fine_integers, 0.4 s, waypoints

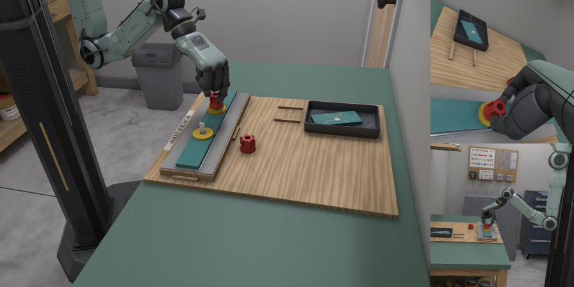R 404 -273 95, 0 -1 -100, 58 -81 1, 15, tips 20 33 148, 20 81 150, 8 55 76, -14 52 67. Camera 327 -1161 555, 6 82 -57, 99 -13 -7
40370,-27300,9526,29842,9628,-9,1540,1968,3346,14843,2043,8141,15047,828,5451,7564,-1360,5180,6691

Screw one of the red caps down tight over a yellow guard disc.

37392,-26916,9526,29462,10728,7,2653,1957,2550,14844,1895,8874,14948,828,5404,8460,-1355,5009,7481
